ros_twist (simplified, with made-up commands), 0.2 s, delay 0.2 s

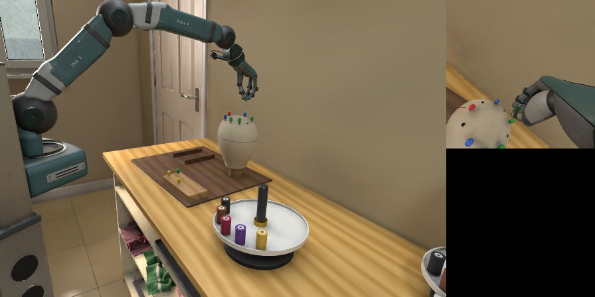R 655 -365 1139, -1 0 -100, 84 -54 -1, 2, tips 15 39 124, 24 55 125, 6 57 125. Camera -417 -800 1308, 85 42 -32, 45 -89 3

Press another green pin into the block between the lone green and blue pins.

twist: {linear: {x: 0.008, y: -0.008, z: -0.055}, angular: {x: -0.02, y: 0.02, z: -0.02}}
gripper: {position: 0.000}
thumb: {thumb_x: 0.000, thumb_y: 0.000, thumb_z: 0.000}
index: {index_x: 0.000, index_y: 0.000, index_z: 0.000}
middle: {middle_x: 0.000, middle_y: 0.000, middle_z: 0.000}
